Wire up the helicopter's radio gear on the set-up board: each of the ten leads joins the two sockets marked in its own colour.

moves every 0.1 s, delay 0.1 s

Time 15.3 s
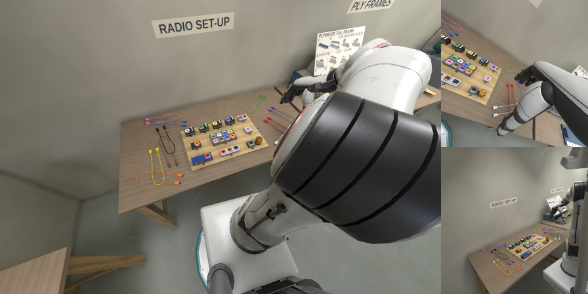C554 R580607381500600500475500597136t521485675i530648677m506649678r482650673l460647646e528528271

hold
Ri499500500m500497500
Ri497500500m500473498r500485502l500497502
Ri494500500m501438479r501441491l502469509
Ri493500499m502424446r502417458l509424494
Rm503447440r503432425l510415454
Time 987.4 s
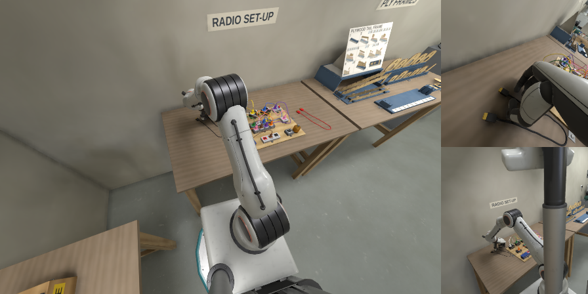C554 R480677445489599512576500564010t524544654i525590656m509562602r486557588l469556581e503557334

R501502500495500496500m499500503r500500503l501500502
R500503500494500495500m500500503r500500503l501500502
R500503499495500495500m500500502r500500503l500500502
R500504499496500497500r500500503
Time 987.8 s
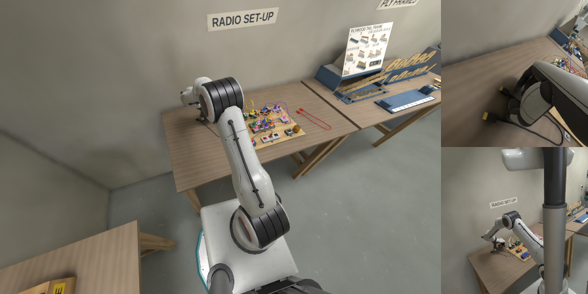C554 R480678444496600505576500564010t524544654i525589657m509562605r486557592l470556583e501561337

R501504499498500499500l501499501
Rl501499501
Ri500501501
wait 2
R500500499t500499501
R499497500i499501502
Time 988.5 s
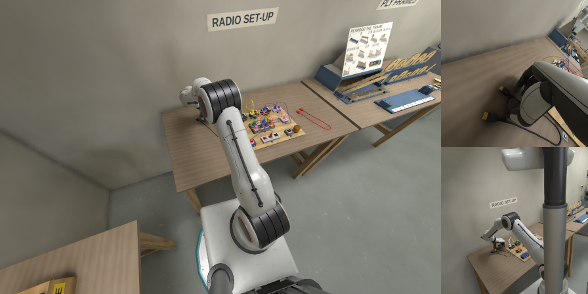C554 R481679445498600503577500564009t524545654i525588656m509562605r486557594l470555585e500562338

R499498502
R499500504
R500503502
R500505500i500500499
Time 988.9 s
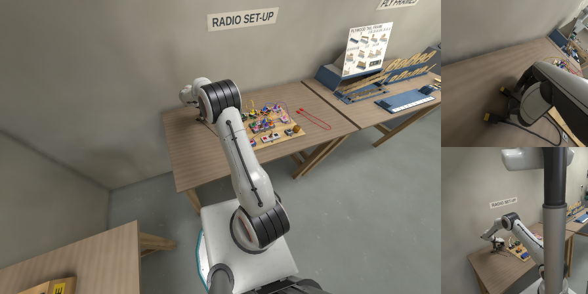C554 R480678446498600503576500564010t524544655i525589657m509562605r486557594l470555585e500563338

R500505499500500500500i500501500
hold
hold
R500500501t501501500i500500501
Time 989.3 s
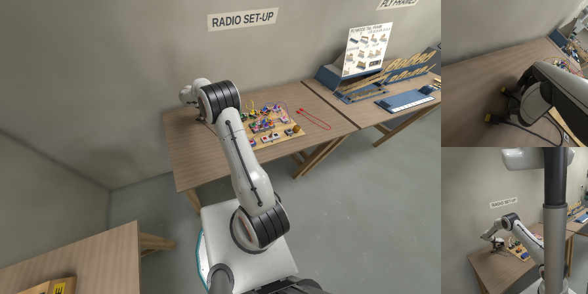C554 R480679446498600503577500564010t524544654i525589656m509562605r486557594l470555585e500564339

R499498503t501503499i500497500m500500497r500501497l500501497
R497498505t501505498i501495498m500500495r500500496l501500496
R496499505t500499501i500501501m500500501r500500501l500500501
R497502503
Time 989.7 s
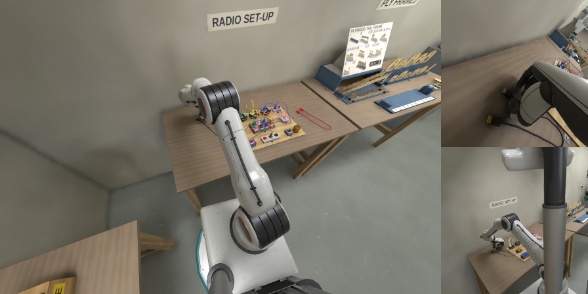C554 R479678448498600503577500564005t525548653i526586655m509562601r486557591l470556582e499566339

R500504501
Ri499502501
R501504499t500498501
Ri499503502
Rt501497501
